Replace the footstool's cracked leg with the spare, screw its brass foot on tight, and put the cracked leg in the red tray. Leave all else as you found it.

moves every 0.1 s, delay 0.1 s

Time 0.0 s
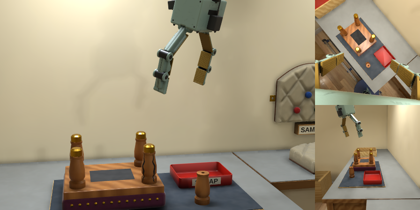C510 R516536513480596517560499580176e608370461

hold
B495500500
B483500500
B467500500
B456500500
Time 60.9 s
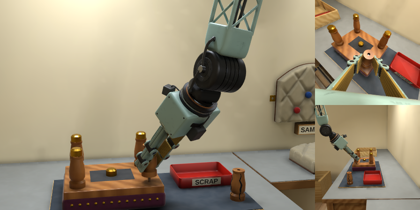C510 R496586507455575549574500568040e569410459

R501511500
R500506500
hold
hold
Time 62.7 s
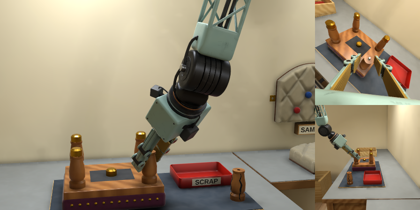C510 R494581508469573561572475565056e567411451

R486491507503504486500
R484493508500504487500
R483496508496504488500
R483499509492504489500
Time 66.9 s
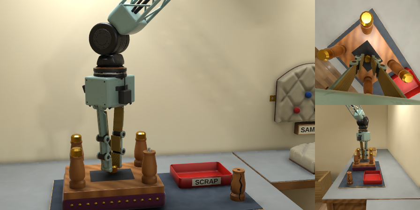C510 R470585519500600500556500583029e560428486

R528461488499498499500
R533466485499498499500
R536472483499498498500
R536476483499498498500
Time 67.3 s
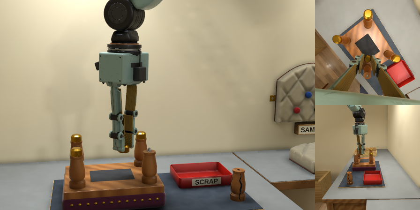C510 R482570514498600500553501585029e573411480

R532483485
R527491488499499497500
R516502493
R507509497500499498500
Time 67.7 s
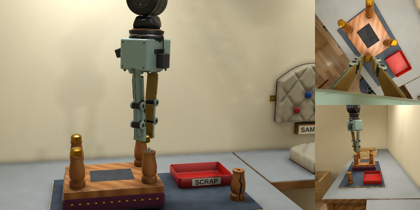C510 R495563508498600500552501586029e581403477

R502509499
hold
hold
hold
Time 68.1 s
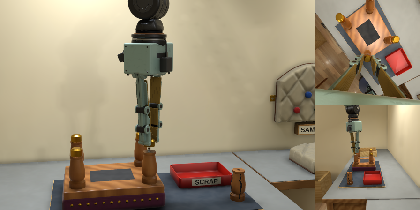C510 R496566507500600500551500586029e580404477

hold
R500503500
R500507500
R499508500
R500506500
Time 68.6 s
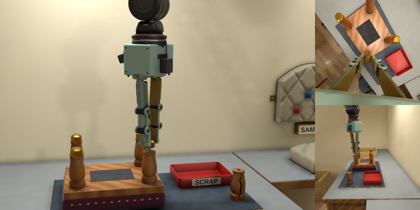C510 R495568507500600500551500586029e578405478

R500503500
hold
hold
R500502500500505500500
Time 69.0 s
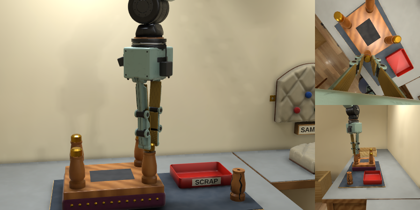C510 R495569507500600500551500586029e578405478

R501502500500513500500
R501502500500525500500
R501502500500535500500
R501502500499540500500
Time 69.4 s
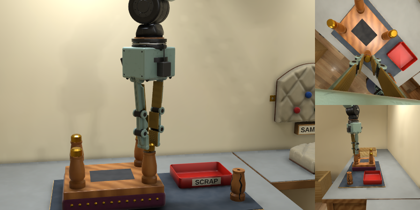C510 R496569507500600500577500564029e578405478

R500502500499541500500
R500502500500541500500
R500502499500541500500
R500502499500541500500
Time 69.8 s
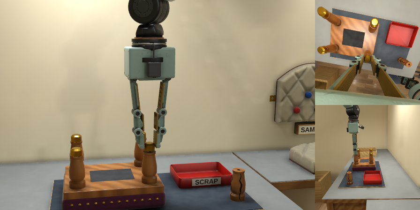C510 R496569507500600500600500508029e578405478

R500502500500541500500
R500502500500541500500
R500502500499541500500
R500502499500541500500
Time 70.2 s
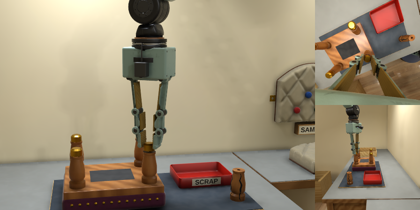C510 R496569507500600500586500450029e578405478

R499502499500541500500
R499502499500541500500
R499502500500541500500
R499502500500541500500
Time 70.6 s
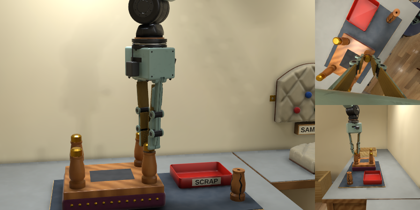C510 R496569507500600500542500409029e578406478

R499502500500541501500
R499502500500541501500
R499502500500541500500
R499502500500541500500
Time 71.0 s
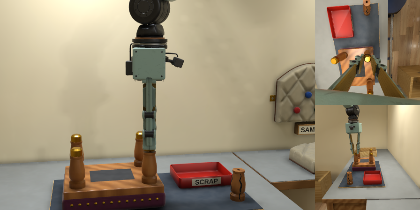C510 R496569507500600500490500401029e578405478

R499502500500541500500
R499502501500541501500
R499502501500541500500
R499502501500541500500
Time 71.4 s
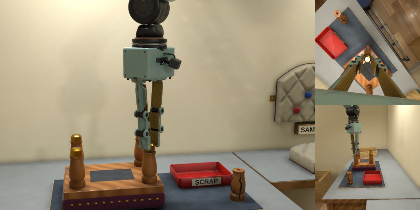C510 R496569507500600500429500430029e578406478

R499502501500541500500
R499502501500541501500
R499502501500541500500
R500502501500541500500
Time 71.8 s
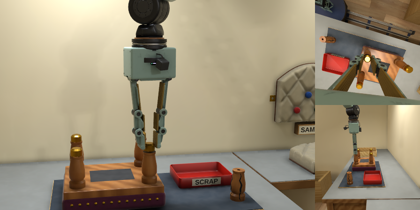C510 R496569507500600499401500483029e578406478

R500502501501541500500
R500502501501541500500
R500502501500541500500
R500502501500541500500
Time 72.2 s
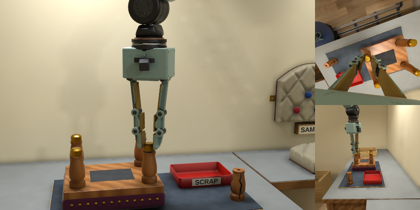C510 R496569507500600500410500543029e578406478

R500502501500541500500
R500502501500541500500
R501502501500541500500
R501502501500541500500
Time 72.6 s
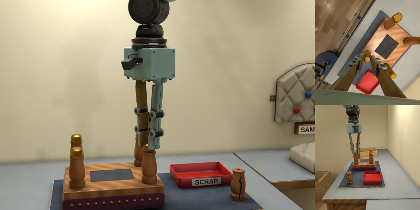C510 R495569507500600500451500587029e578406478

R501502501500541500500
R501502501500541500500
R501502500500536499500
R501502500500521499500
